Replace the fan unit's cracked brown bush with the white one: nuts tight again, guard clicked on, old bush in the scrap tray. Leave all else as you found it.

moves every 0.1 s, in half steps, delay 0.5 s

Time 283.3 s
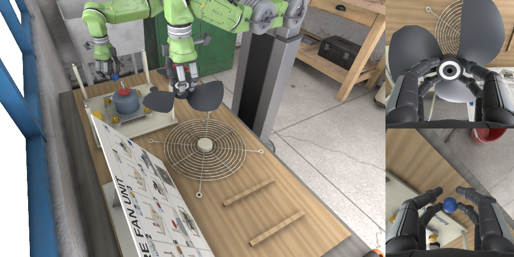C543 R412637483500600501531499595024t518480647i518519647m482521647r482479647e478565522 L491595402501600500542500409034t519525646i518475646m482476646r482525646e550560444

Rr500508498 L393496573
Rm500492497 L401496565498500502500
L416498557
Rm500491497 L444508540500500502500
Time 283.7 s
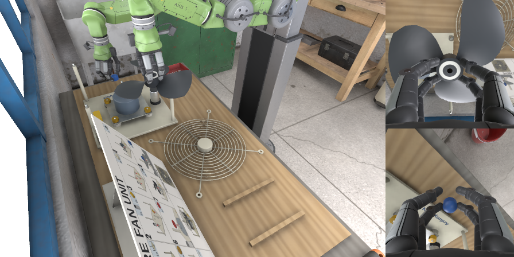C543 R412637483500600501531500595024t518480647i518519647m482521647r482479647e478565522 L467595417502600500542499409034t519525646i518475646m482476646r482525646e534559447

L469520523
L489536508
Rr500509497 L500544500
L506532497
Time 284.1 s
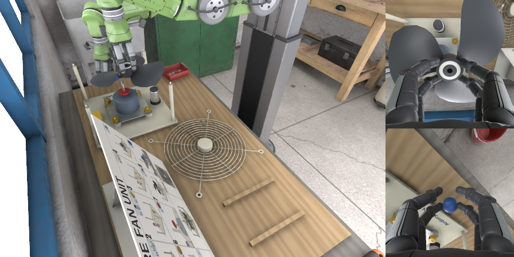C543 R412637483500600500531500595024t518480647i518519647m482521647r482479647e478566522 L444595431503600499542498409034t519525646i518475646m482476646r482525646e516555452

hold
Rr500509497
Lt499481493m501525491r501473489
Rr500510497
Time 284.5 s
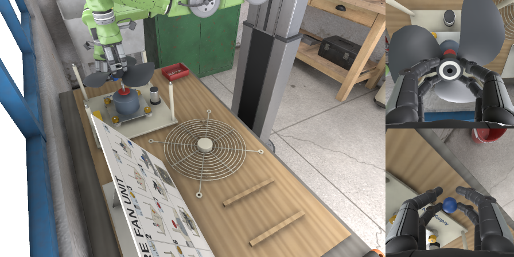C543 R412637483500600500531500595024t518480647i518519647m482521647r482479647e479566522 L437601436503600499542498409034t519525646i518475646m482476646r482525646e510551454

Rm500491497
L508496499
L510496498
Rm500490497
hold
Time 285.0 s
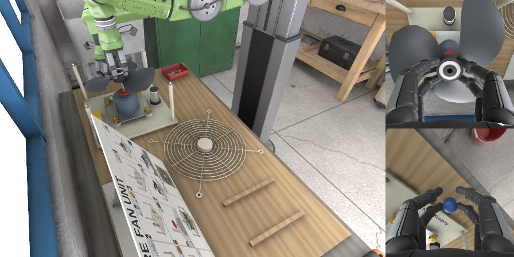C543 R412637483500600500531500595024t518480647i518519647m482521647r482479647e478565522 L437604436502600499542498409034t519525646i518475646m482476646r482525646e511553454

hold
L504502501t500482494i501527490m501524491r501474490
Rr500511497 L504504501
L506506501
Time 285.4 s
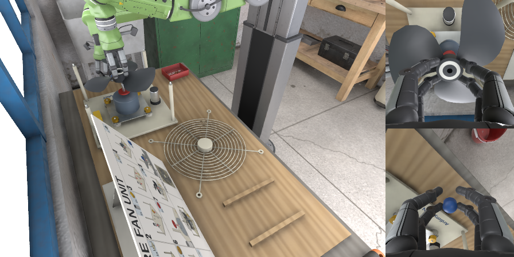C543 R412637483500600500531500595024t518480647i518519647m482521647r482479647e478565522 L438604435502600499542498409034t518525646i518474646m482476646r482525646e511554454

L506504501
L506504499
L504504499
L506504499
Rm500489498 L506504501
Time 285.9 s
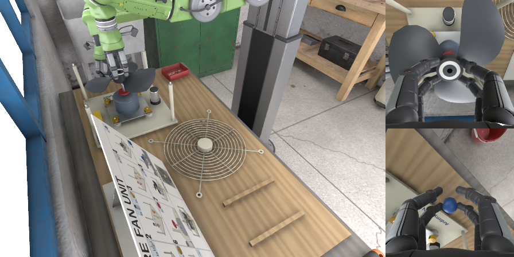C543 R412637483500600500531500595024t518480647i518519647m482521647r482479647e478565522 L438605435502600499542498409034t518525646i518474646m482476646r482525646e511554454

L506504501
Rm500489497 L504506501
Rr500511497 L504506501
L504506501
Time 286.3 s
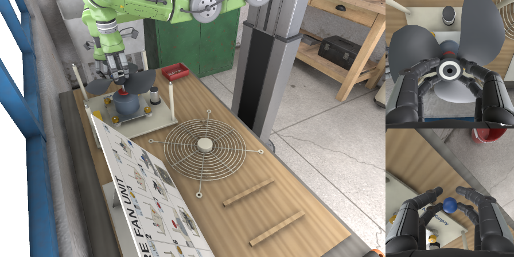C543 R412637483500600500531500595024t518480647i518519647m482521647r482479647e478565522 L438607435502600499542498409034t519525646i518475646m482476646r482525646e511555454

Rm500489496r500512496
L506498499
Rm500489496
hold
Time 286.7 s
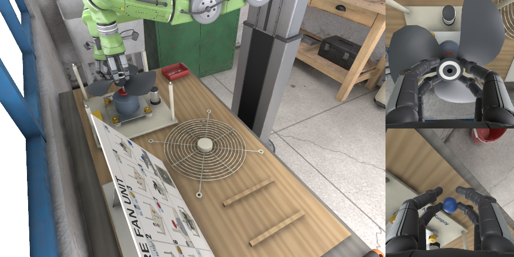C543 R412637483500600500531500595024t518480647i518519647m482521647r482479647e478565522 L438608435502600499542498409034t519525646i518475646m482476646r482525646e512555454

L506498501
L506506501
Rm500488496 L504514501
L504520499
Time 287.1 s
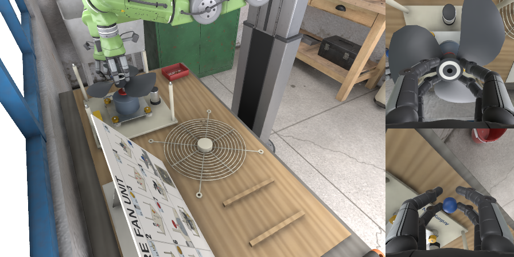C543 R412637483500600500531500595024t518480647i518519647m482520647r482479647e478565522 L438609436502600499542498409034t519525646i518474646m482476646r482525646e512556454

L504520501
Rr500513496 L506518501
L506516501t500487495i500520493m500518494r500481493
L506510499t500495499i500507499m500506499r500493499
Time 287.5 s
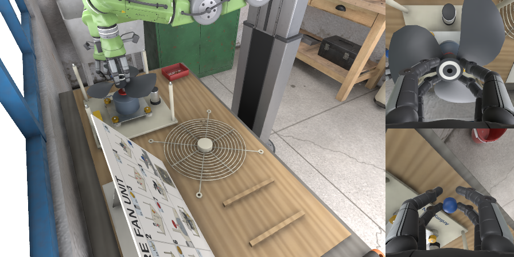C543 R412637483500600500531500595024t518480647i518519647m482521647r482479647e478565522 L438611435502600499542498409034t519525646i518475646m482476646r482525646e512556454

L506506499t500501500i500499500m500499500r500501500
Lt500501500i500499500m500499500r500501500
R504492499 Lt500502500i500499500m500499500r500501500
R504466499 Lt500502500i500498500m500498500r500502500
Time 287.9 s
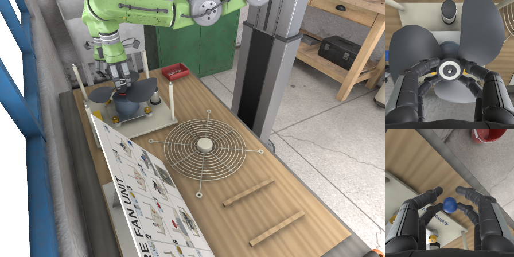C543 R412637483500600500531500595024t518480647i518519647m482520647r482479647e478565522 L438615436503600499542498409034t519525646i518474646m482476646r482525646e512557454

R505434495500498500500m500488495 Lt500505500i500495500m500494500r500505500
R510406484500488500500e500470490 L504496501t500510500i500490500m500489500r500511500
R517394469500476500500e499464482 L506490501t500508500i500492500r500509500
R526406449500464500500 L508462499i500494500
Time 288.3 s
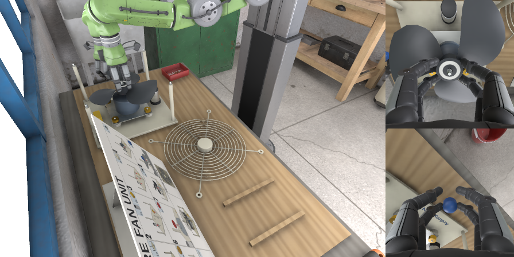C543 R412637483500600500531500595024t518480647i518519647m482520647r482479647e478565522 L438617435502600499542498409038t519527646i518472646m482474646r482527646e512558454

R533426434500452500500e500462462 L511432494500502500500t500500501i500499500m500499500r500501500e495486497
R540454424502446500500m500487496r500514496 L532420483500506500500t500499500r500499500
R541464420500442500500 L554426469500510500500i500501500
R543472418500440500500 L577452453502516500500
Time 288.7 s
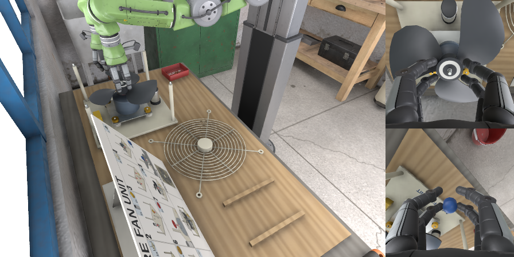C543 R413623481500600500526500597024t518480647i518520647m482520646r482479647e479562522 L438617436502600499542498409052t519534646i518466647m482467646r482534646e512558454

R543474418500440500500 L596478441502520500500
R541474420500442500500 L609494435502524498500
R541472420498442500500m500487497r500514495 L614498432502524498500
R541474420498442500500e501496445 L616500430502524498500
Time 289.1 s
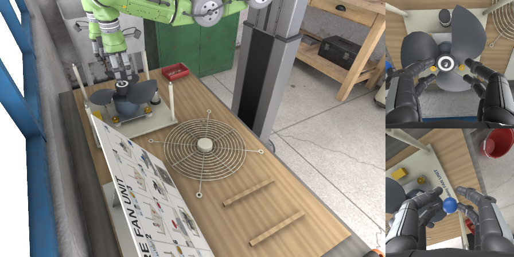C543 R418610469499600500496500600024t518480647i518520647m482520646r482479647e481555515 L440606434502600499540498408057t519536647i518463646m482464646r482537646e513558454

R538474425500444500500 L614500430500524498500
R532480438500452500500m500486496 L612500430500526498500
R525482453498464500500e501476467 L612500432500526498500
R514490475498480500500 L612502432502524500500
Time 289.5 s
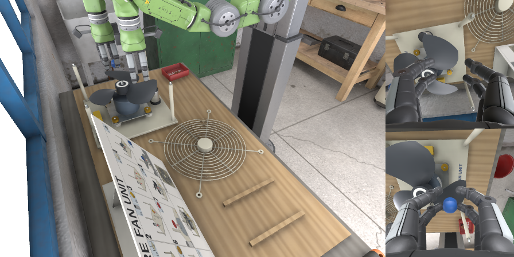C543 R426605452500600501454499589024t518480647i518520647m482521646r482480647e482547506 L458599423501600500528499404056t519536646i518464647m482464646r482536646e525564449

L610506433500524500500
R503500504 L603528438500524498500
Rm500485495 L592554446500520498500
L565588463500514498500
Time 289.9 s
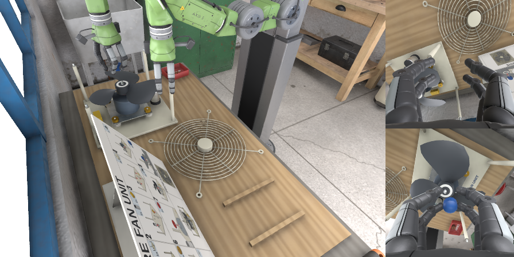C543 R434600436500600501423499564024t518480647i518520647m482521647r482480647e483543495 L481599408500600500510500401056t519536646i518464647m482464646r482536646e543564446

L537612480500508498500
L515624493
L504620499
R501498506 L501596504
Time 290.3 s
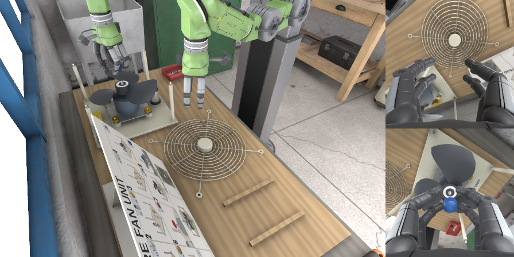C543 R436599432499600500418499557024t518480647i518520647m482521647r482480647e484542493 L503601394499600500493500400056t519536646i518464647m482464646r482536646e556566444

L501568504
L501534504
hold
Rm500484495
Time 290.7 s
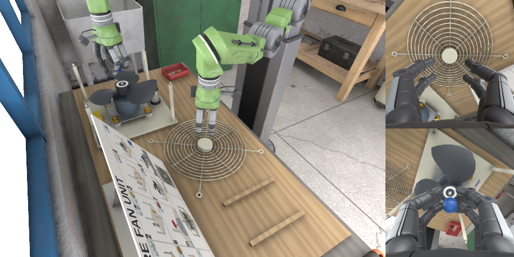C543 R436599432499600500418499557024t518480647i518520647m482521647r482480647e484542493 L512626388500600501486501401056t519536646i518464647m482464646r482536646e562580444

Rm500484494r500513496
Le503458504
Le503456504
Rr500513495
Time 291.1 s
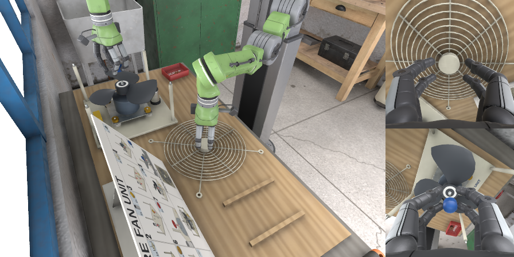C543 R435599432499600500418499557024t518480647i518520647m482521647r482480647e484542493 L512639388500600501486501401056t519536646i518464647m482464646r482536646e563587445

R501498506 L497500505
Rr500514495
hold
hold
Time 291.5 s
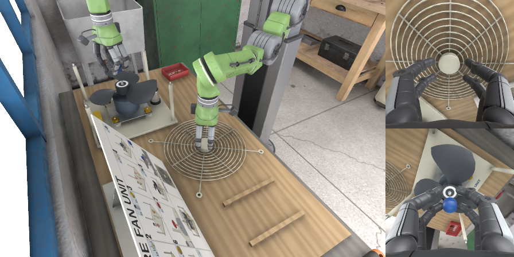C543 R435599432499600500418499557024t518480647i518520647m482520647r482480647e484542493 L512639388500600501486501401056t519536646i518464647m482464646r482536646e563587445

R504514501500478500500
R506530499500458500500
R510538498500450498500
R510538500498452498500r500515495
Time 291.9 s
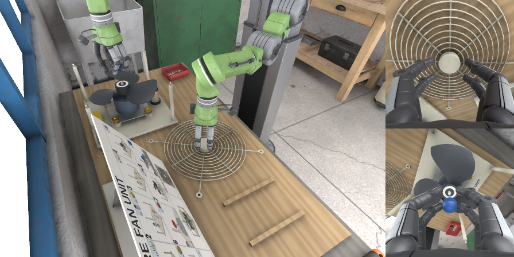C543 R435599432499600500418499557024t518480647i518520647m482520646r482479647e484542493 L512639388500600501486501401056t519536646i518464647m482464646r482536646e563587445

R509530503498462500500
R507520503500472502500e502522498 Le497498496
R503510504500484500500
R503508504
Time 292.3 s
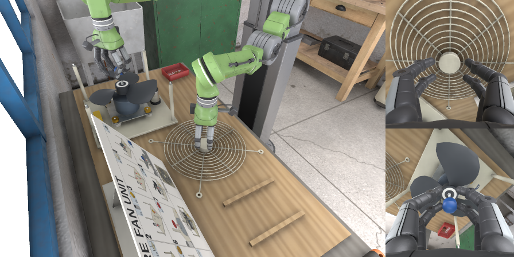C543 R436602432499600500411499545024t518480647i518520647m482520646r482479647e484543493 L512639388500600501486501401056t519536646i518464647m482464646r482536646e563587445

R501504504
R503506504
R503506504m500486495r500516495
R503506504
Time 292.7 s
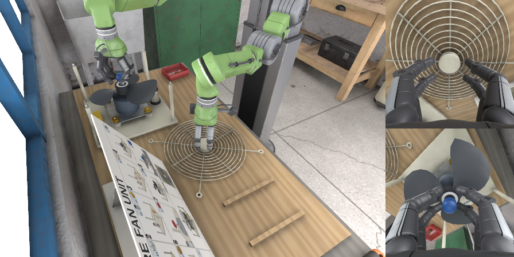C543 R437610431500600500401500516024t518480647i518520647m482520646r482479647e485547493 L512639388500600501486501401056t519536646i518464647m482464646r482536646e563587445

R501504504
R501504504
hold
hold
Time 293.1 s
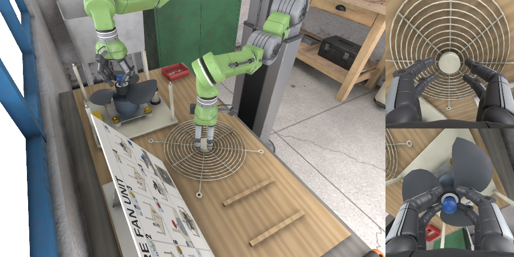C543 R437611431500600500401500515024t518480647i518520647m482520646r482479647e484548493 L512639388500600501486501401056t519536646i518464647m482464646r482536646e563587445

R493498505500548502500m500486496 L500498502
R487498508500598502500r500517495
R484498513500620500500
R487498516498620500500
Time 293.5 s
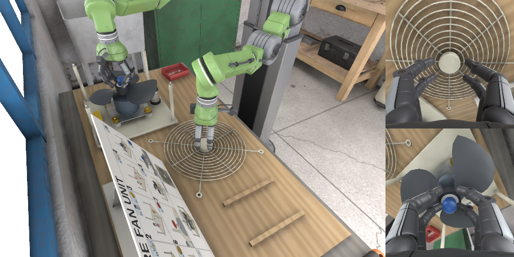C543 R437612431500600500401500515024t518480647i518520647m482520646r482479647e484549493 L512639388500600501486501401056t519536646i518464647m482464646r482536646e563587445

R489498520500622502500
R494498523500622502500m500485495r500516494
R498500523500622500500
R502500524500622500500
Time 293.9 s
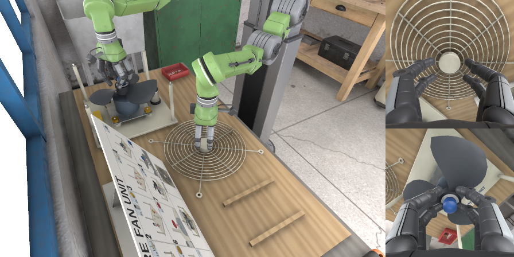C543 R436612432500600500418500557024t518480647i518520647m482520647r482480647e484550493 L512639388500600501486501401056t519536646i518464647m482464646r482536646e563587445

R506500523500622500500
R510498521500620500500
R515498518500620500500
R517500515500622500500
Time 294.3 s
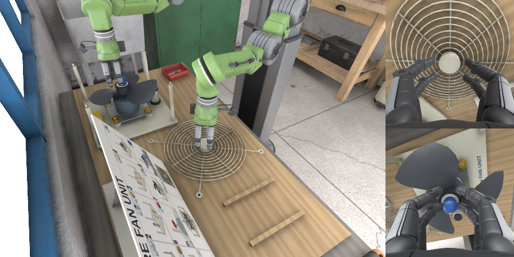C543 R434612435500600500491500600024t518480647i518520647m482521647r482480647e483554495 L512639388500600501486501401056t519536646i518464647m482464646r482536646e563587445

R520498511500622500500
R521498507502622498500m500484494
R521498503500622498500
R520498499500622500500
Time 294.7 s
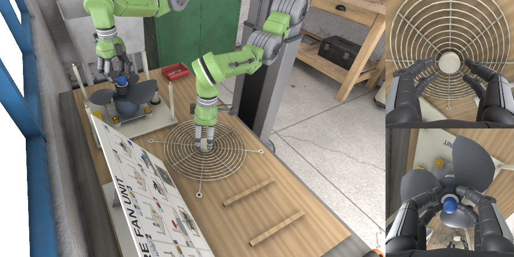C543 R435612439500600500563500578024t518480647i518520647m482521647r482480647e484561498 L512639388500600501486501401056t519536646i518464647m482464646r482536646e563587445

R519498495500620500500r500515494
R517498491500620500500
R512498488500622500500
R510498484500622500500
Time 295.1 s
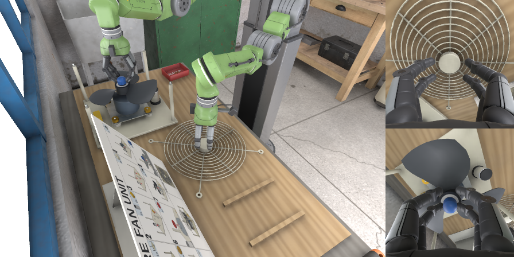C543 R439612440500600500599500490024t518480647i518520647m482520647r482480647e486566499 L512639388500600501486501401056t519536646i518464647m482464646r482536646e563587445

R505498483500622500500
R501498484498620500500
R495498485498622500500
R492498487498622500500
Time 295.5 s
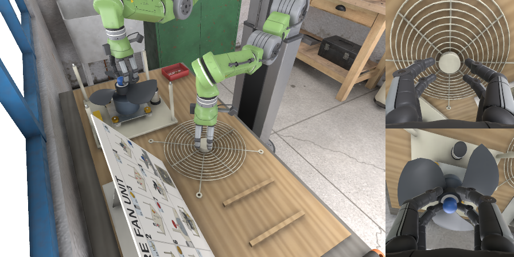C543 R442613438500600500556500417024t518480647i518520647m482520647r482480646e488568498 L512639388500600501486501401056t519536646i518464647m482464646r482536646e563587445

R488498490500622500500r500517495
R487498492500614500500t500497500i500503500m500488495r500514495
R491498495498574500500t500492500i500509500m500495496r500507496
Rt500488500i500512500m500501498r500502497
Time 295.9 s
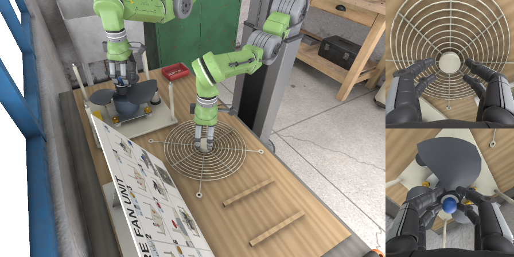C543 R442613434500600500472500404024t518480647i518520647m482520646r482479646e488567495 L512639388500600501486501401056t519536646i518464647m482464646r482536646e563587445

Rt500491500m500503498r500500497
Rm500505499r500498499
Rm500506500r500497500
Rm500508502r500496500
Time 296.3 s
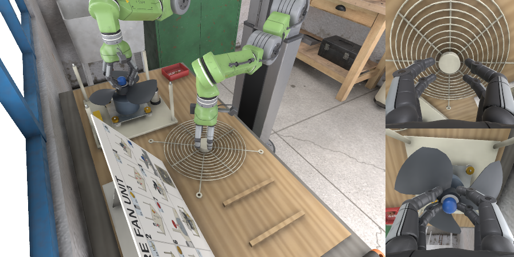C543 R440613432500600501414501449025t518479647i518520647m482520646r482479646e486562493 L512639388500600501486501401056t519536646i518464647m482464646r482536646e563587445

Rm500508503r500495501
Rm500506502r500494502
Rr500495502
R505498503500498500500t500503500i500497500m500497500r500501501
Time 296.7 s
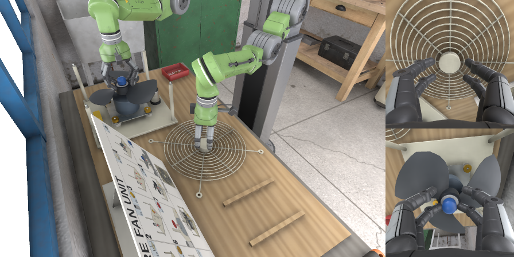C543 R440613431500600500408500460047t518468647i518531647m482522644r482476644e486562493 L512639388500600501486501401056t519536646i518464647m482464646r482536646e563587445

R517496495500478500500t500505500i500494500m500495500r500505500
R528496487500462500500t500505500m500495500r500505500
R531496491500470500500t500502500i500499500m500499500r500501500
R523498504500486500500t500507498i500490497m500490498r500510498
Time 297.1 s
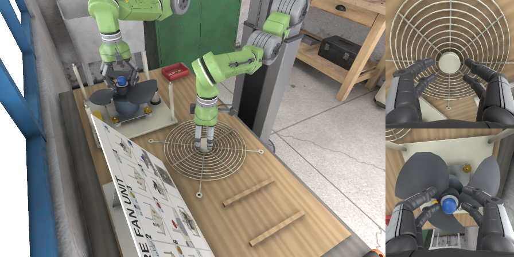C543 R440613431500600500408500460048t518468647i518532647m482531647r482471646e486562493 L512639388500600501486501401056t519536646i518464647m482464646r482536646e563587445

R491498540500486500500t500502500i500498500m500498500r500501500
R458498566500480500500t500506499i500491498m500492498r500508498
R447500545500476500500t500499501i500503501m500499500r500497501
R464498500500476500500m500496500
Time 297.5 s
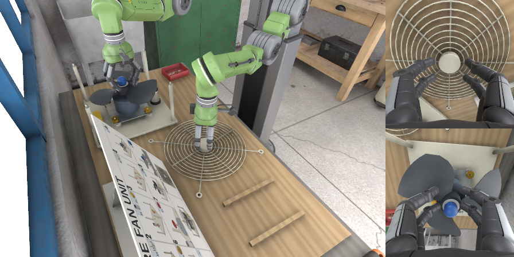C543 R443612429500600500416500445038t518472647i518527647m482528647r482473646e487562492 L512639388500600501486501401056t519536646i518464647m482464646r482536646e563587445

R511496460500474500500
R556498448500474500500m500501500
R565498479500474500500
R544496519500474502500r500505499
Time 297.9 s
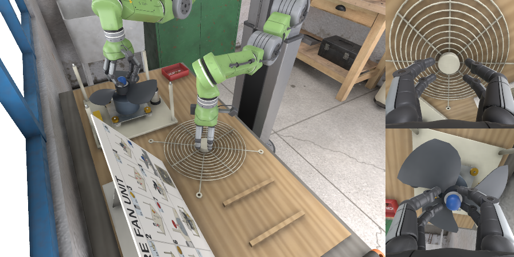C543 R440612436500600500424500435028t518477646i518521646m482525646r482479645e487567496 L512639388500600501486501401056t519536646i518464647m482464646r482536646e563587445

R491500552500474500500
R443500556500476500500r500501500
R437498525500476498500
R467500487500476500500m500496499
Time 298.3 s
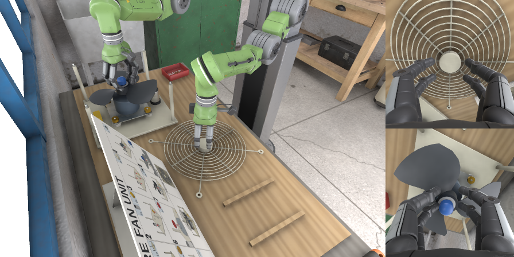C543 R443613429501600500437500422033t518475647i518525646m482525647r482472647e486561492 L511639389500600501486501401056t519536646i518464647m482464646r482536646e563587445

R527496465500474500500
R574498471500474500500m500499500
R570496505498474502500
R534496535498474502500r500505499
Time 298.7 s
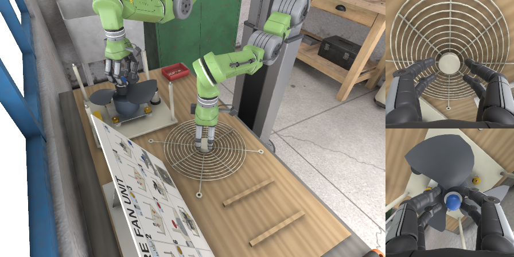C543 R442612436500600500451500413034t518475647i518525647m482529647r482475647e487567496 L512639388500600501486501401056t519536646i518464647m482464646r482536646e563587445

R471498543500474500500
R426500531500476498500
R435500499500476498500
R478500475500476500500
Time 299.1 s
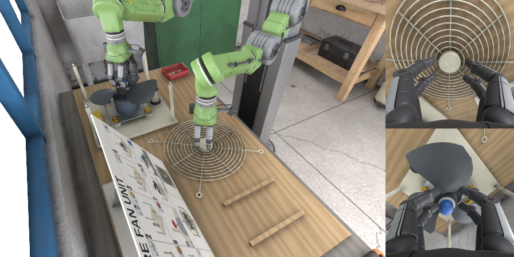C543 R445613432501600500471500404034t518475647i518525647m482525646r482472647e488564494 L511639388500600501486501401056t519536646i518464647m482464646r482536646e563587445

R539498477500474502500
R577496497500474502500t500497500i500502500m500502500r500497500
R547496516500474500500i500503500m500503500r500497500
R494496523500476500500t500497500
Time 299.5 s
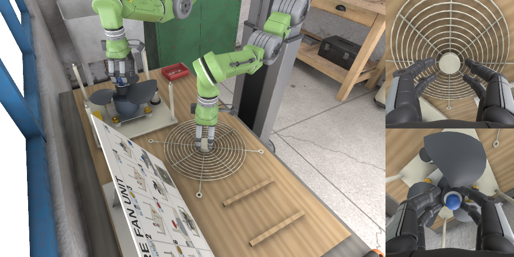C543 R441612437500600500487500401034t518475647i518525647m482529647r482475647e487568497 L512639388500600501486501401056t519536646i518464647m482464646r482536646e563587445

R473498519500486500500
hold
hold
hold
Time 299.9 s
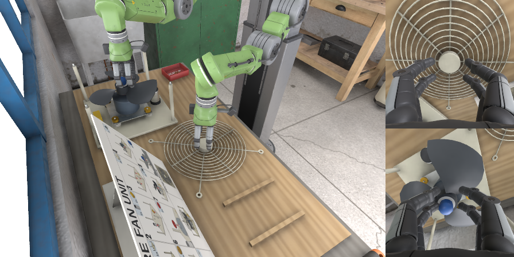C543 R446613434500600500508500400036t518474647i518526647m482526647r482471647e489567495 L512639388500600501486501401056t519536646i518464647m482464646r482536646e563587445

hold
hold
R503496504
R503496504
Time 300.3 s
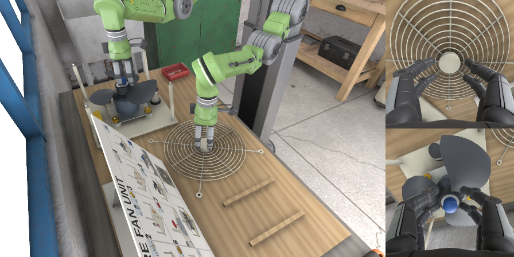C543 R443613437500600500516500401040t518472647i518528647m482528647r482472647e488568497 L512639388500600501486501401056t519536646i518464647m482464646r482536646e563587445

hold
hold
hold
R518498509t500503500i500497500m500497500r500503500
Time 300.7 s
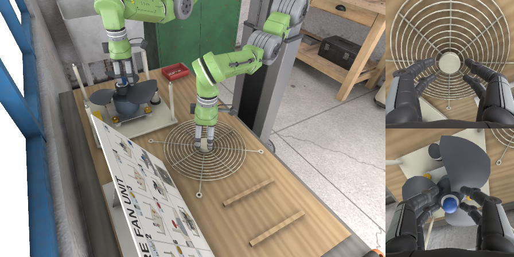C543 R443612437500600500516500401040t518472647i518528647m482528647r482472647e488568497 L512639388500600501486501401056t519536646i518464647m482464646r482536646e563587445

R531498515t500504499i500495499m500495499r500506499
R530500521t500512496i500483495m500483495r500517495
R510498521t500503499i500497499m500497499r500504499
R463498510t500498501i500503501m500503501r500497501
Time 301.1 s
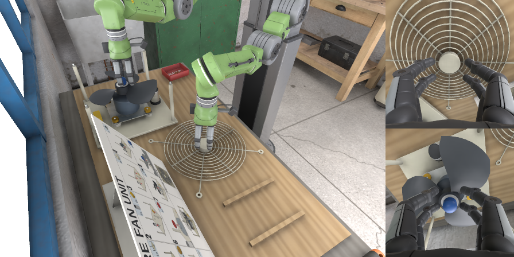C543 R443612437500600500516500401040t518472647i518528647m482528647r482472647e488568497 L512639388500600501486501401056t519536646i518464647m482464646r482536646e563587445

R428498494m500508503
R435500476500500500500m500502501
R482502466m500496500
R542498483m500498499
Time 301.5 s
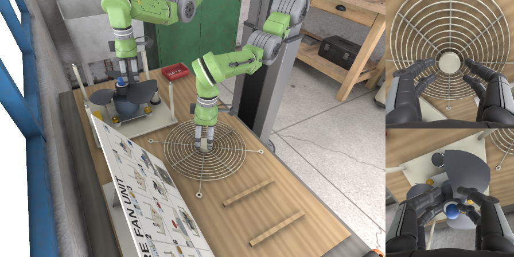C543 R448612439500600500516500401023t518480645i518518644m482519644r482482644e491572499 L512639388500600501486501401056t519536646i518464647m482464646r482536646e563587445

R579496509m500498500
R564496532
R519496539
R459500523
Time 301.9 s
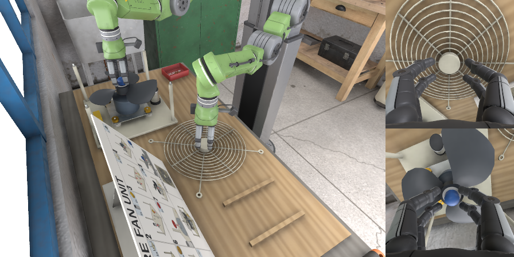C543 R438612437501600501517500401033t518476646i518524646m482528647r482476646e485565496 L512639388500600501486501401056t519536646i518464647m482464646r482536646e563587445

R423502499
R437500476
R482498466
R546496482
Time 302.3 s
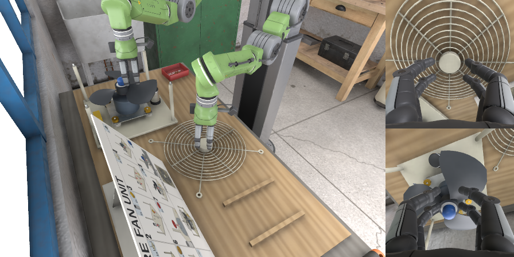C543 R448612438500600499517499401033t518475646i518525646m482525647r482474647e491571498 L512639389500600501486501401056t519536646i518464647m482464646r482536646e563587445

R581494509
R564496534
R519496539
R457500523
